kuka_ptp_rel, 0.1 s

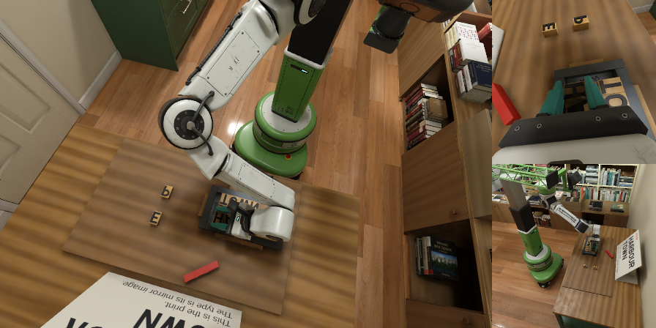R joints 15 77 -133 103 61 -103 -2, 760 43 50, 18 -74 -65, -97 -25 1, 41. Torso joints 574. Base. Camera 862 155 794, -38 -16 -91, -49 87 6

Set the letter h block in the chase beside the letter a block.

PTP_REL {A1 -0.04, A2 -0.12, A3 -0.04, A4 0.03, A5 -0.03, A6 -0.04, A7 0.14}
GRIP(31.1)
